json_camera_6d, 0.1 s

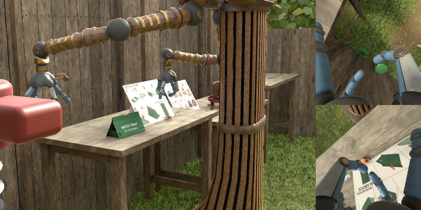R 68 -61 2871, 2 98 18, -93 -5 37, 11, tips 0 -15 163, 141 0 161, 0 15 163, -141 0 161. L -555 15 2064, 1 98 17, 78 10 -62, 46, tips 0 33 163, 147 0 157, 0 -33 163, -146 0 157. Base. Camera 615, -1 -98 -17
{"right": {"position": [0.068, -0.061, 2.871], "rotation": [-0.375, 0.170, -0.912, -0.927, -0.050, 0.372], "gripper": 0.011, "thumb": [0.000, -0.015, 0.163], "index": [0.141, 0.000, 0.161], "middle": [0.000, 0.015, 0.163], "ring": [-0.141, 0.000, 0.161]}, "left": {"position": [-0.555, 0.015, 2.064], "rotation": [0.626, -0.143, 0.766, 0.779, 0.102, -0.618], "gripper": 0.046, "thumb": [0.000, 0.033, 0.163], "index": [0.147, 0.000, 0.157], "middle": [0.000, -0.033, 0.163], "ring": [-0.146, 0.000, 0.157]}, "base": [0.000, 0.000, 0.000]}

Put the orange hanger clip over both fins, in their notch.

{"right": {"position": [0.055, -0.061, 2.855], "rotation": [-0.389, 0.164, -0.907, -0.921, -0.050, 0.386], "gripper": 0.002, "thumb": [0.000, -0.010, 0.163], "index": [0.146, 0.000, 0.157], "middle": [0.000, 0.010, 0.163], "ring": [-0.146, 0.000, 0.157]}, "left": {"position": [-0.556, 0.016, 2.064], "rotation": [0.626, -0.144, 0.766, 0.780, 0.102, -0.618], "gripper": 0.046, "thumb": [0.000, 0.032, 0.163], "index": [0.147, 0.000, 0.156], "middle": [0.000, -0.033, 0.164], "ring": [-0.147, 0.000, 0.157]}, "base": [0.000, 0.000, 0.000]}
